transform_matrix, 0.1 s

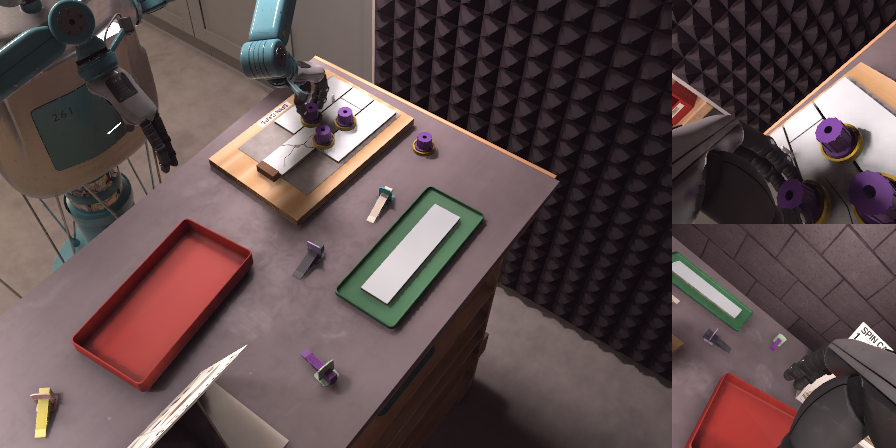R 508 -27 250, 0 0 -100, 100 0 0, 96, tips 15 -12 123, 21 106 124, 4 106 125. L 483 342 66, 0 0 -100, 23 -97 0, 24, tips 15 -26 124, 24 -65 125, 7 -66 126. Base. Camera 1371 -375 1130, -47 40 -79, 69 73 -3
right matrix: 0.000 1.000 0.000 0.508 1.000 0.000 0.001 -0.027 0.001 0.000 -1.000 0.250; gripper: 0.096; thumb: 0.015 -0.012 0.123; index: 0.021 0.106 0.124; middle: 0.004 0.106 0.125
left matrix: 0.973 0.230 0.000 0.483 0.230 -0.973 0.004 0.342 0.000 -0.004 -1.000 0.066; gripper: 0.024; thumb: 0.015 -0.026 0.124; index: 0.024 -0.065 0.125; middle: 0.007 -0.066 0.126
base: 0.000 0.000 0.000

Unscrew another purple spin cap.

right matrix: 0.000 1.000 0.000 0.509 1.000 0.000 0.000 -0.027 0.000 0.000 -1.000 0.250
left matrix: 0.993 -0.117 -0.005 0.483 -0.117 -0.993 0.002 0.343 -0.005 -0.001 -1.000 0.065; gripper: 0.028; thumb: 0.014 -0.024 0.124; index: 0.024 -0.067 0.125; middle: 0.007 -0.068 0.126
